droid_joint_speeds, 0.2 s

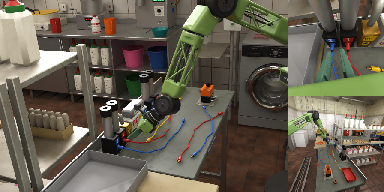R joints -12 59 96 56 -29 -28, 1058 116 88, 69 -27 -67, -36 -93 -1, 24. Torso joints 768. Base. Camera 1205 1421 845, -16 -91 -39, -98 20 -7

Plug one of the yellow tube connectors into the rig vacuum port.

[0.14, -0.12, 0.33, -1.35, 0.07, 0.76, 0.77, 0.000, 0.000, 0.000, 0.00]
